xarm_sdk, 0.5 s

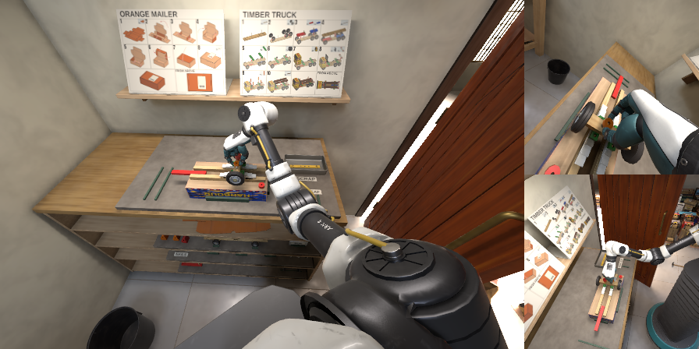R 572 -255 193, 0 0 -100, 58 82 0, 7, tips 15 31 124, 15 63 125, 7 45 63, -10 42 56, -22 41 51. Base. Head -33 46. Camera 61 -48 689, 59 -37 -72, -54 -84 0
arm.set_servo_cartesian([572.4, -255.2, 193.3, 179.9, 0.0, 144.7])
arm.set_gripper_position(64)
arm.move_thumb(15.5, 31.4, 123.7)
arm.move_index(15.3, 62.6, 124.8)
arm.move_middle(6.7, 44.7, 62.6)
arm.move_ring(-10.4, 42.3, 56.0)
arm.move_little(-21.8, 41.4, 51.1)
base.move(0.0, 0.0, 0.0)
head.move(-32.5, 45.9)

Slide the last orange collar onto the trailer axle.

arm.set_servo_cartesian([572.0, -255.5, 182.2, 179.9, 0.0, 144.6])
arm.set_gripper_position(0)
arm.move_thumb(16.2, 40.0, 121.0)
arm.move_index(16.4, 52.8, 121.8)
arm.move_middle(6.7, 44.7, 62.5)
arm.move_ring(-10.6, 42.5, 55.6)
arm.move_little(-21.2, 40.6, 51.3)
base.move(0.0, 0.2, 0.0)
